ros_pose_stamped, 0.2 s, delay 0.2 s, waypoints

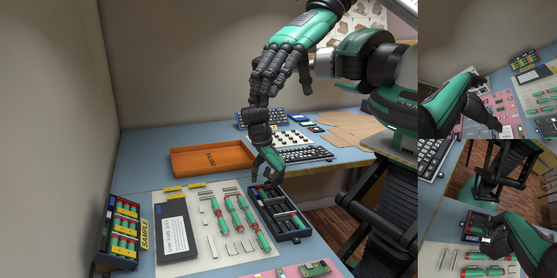R 399 -204 74, 30 -19 -94, -77 52 -35, 26, tips 14 26 124, 23 67 125, 6 67 125, -10 40 60, -22 39 54. L 519 -9 408, 0 0 -100, -100 0 0, 96, tips 15 12 123, 21 -106 124, 4 -106 125, -13 -107 122, -28 -104 102. Base. Camera 833 347 531, -39 -82 -41, -90 44 -3
right_pose: {position: {x: 0.3985, y: -0.2043, z: 0.0745}, orientation: {x: -0.462, y: 0.869, z: -0.155, w: 0.089}}
right_gripper: {position: 0.0260}
right_thumb: {thumb_x: 0.0144, thumb_y: 0.0258, thumb_z: 0.1245}
right_index: {index_x: 0.0234, index_y: 0.0668, index_z: 0.1254}
right_middle: {middle_x: 0.0063, middle_y: 0.0667, middle_z: 0.1248}
right_ring: {ring_x: -0.0099, ring_y: 0.0400, ring_z: 0.0598}
right_little: {little_x: -0.0216, little_y: 0.0391, little_z: 0.0542}
left_pose: {position: {x: 0.5187, y: -0.0095, z: 0.4084}, orientation: {x: -0.707, y: 0.707, z: 0.000, w: 0.000}}
left_gripper: {position: 0.0960}
left_thumb: {thumb_x: 0.0150, thumb_y: 0.0120, thumb_z: 0.1231}
left_index: {index_x: 0.0211, index_y: -0.1057, index_z: 0.1242}
left_middle: {middle_x: 0.0040, middle_y: -0.1062, middle_z: 0.1253}
left_ring: {ring_x: -0.0126, ring_y: -0.1069, ring_z: 0.1215}
left_little: {little_x: -0.0281, little_y: -0.1044, little_z: 0.1022}
base: {forward: 0.0000, left: 0.0000, turn_left: 0.000}

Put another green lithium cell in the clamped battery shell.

right_pose: {position: {x: 0.4375, y: -0.1906, z: 0.0709}, orientation: {x: -0.174, y: 0.975, z: -0.132, w: 0.030}}
right_gripper: {position: 0.0265}
right_thumb: {thumb_x: 0.0144, thumb_y: 0.0254, thumb_z: 0.1244}
right_index: {index_x: 0.0234, index_y: 0.0671, index_z: 0.1254}
right_middle: {middle_x: 0.0063, middle_y: 0.0664, middle_z: 0.1248}
right_ring: {ring_x: -0.0104, ring_y: 0.0410, ring_z: 0.0627}
right_little: {little_x: -0.0215, little_y: 0.0392, little_z: 0.0576}
left_pose: {position: {x: 0.5197, y: -0.0096, z: 0.4091}, orientation: {x: -0.707, y: 0.707, z: 0.000, w: 0.000}}
